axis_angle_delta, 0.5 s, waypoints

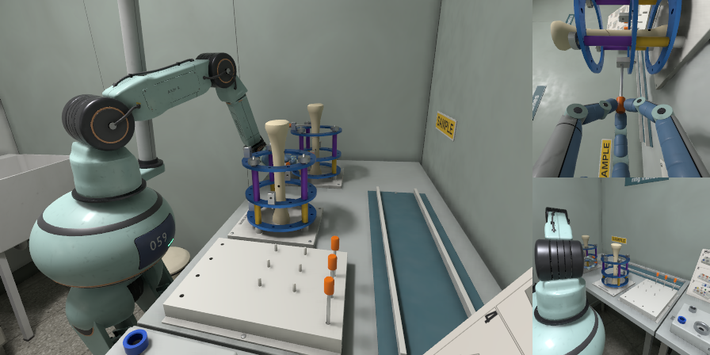R 358 324 84, 68 -73 2, 37 32 -87, 10, tips 0 -14 146, 11 6 145, -10 5 145. Base. Camera 560 -535 349, -29 90 -33, 96 29 -6

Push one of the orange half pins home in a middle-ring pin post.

position: 0.4 -1.3 0.0; rotation: 0.92 0.18 -0.35 1.2; gripper: 0.0; thumb: 0.0 1.0 -0.5; index: -1.0 -0.9 -0.7; middle: 0.8 -0.6 -0.5
base: 0.0 0.0 0.0
